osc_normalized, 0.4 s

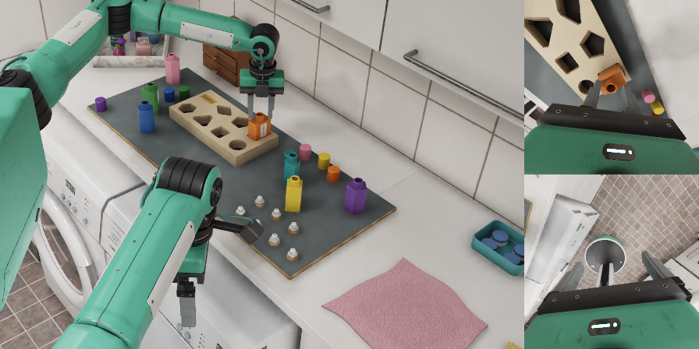R 471 -172 305, 0 0 -100, 0 -100 0, 110. L 556 604 115, -1 0 -100, 100 4 -1, 39. Base. Camera 572 -866 1101, 0 78 -63, 100 3 3

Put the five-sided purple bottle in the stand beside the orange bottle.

[-0.003, 0.001, 0.001, 0.000, 0.000, 0.000, -1.00, 0.256, -0.260, 0.187, 0.001, 0.002, -0.024, 0.29, 0.000, 0.000, 0.000]
